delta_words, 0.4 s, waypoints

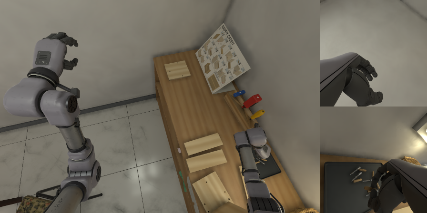R 560 864 107, 0 100 0, 87 1 -49, 0, tips 16 37 108, 21 54 109, 5 45 65, -12 41 57, -27 39 52. L -294 358 362, -4 67 74, -9 73 -67, 36, tips 15 -21 124, 23 -72 125, 5 -72 125, -13 -72 122, -34 -73 110. Base. Head 0 66. Camera 1716, 0 91 41, 100 0 0

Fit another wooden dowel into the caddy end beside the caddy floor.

R up 49 near 1 tipnear 1t501504499i500496498m500500500r500500500l500500500 L right 0 close 1t500500500i500500500r500500500l500500500 B500500500
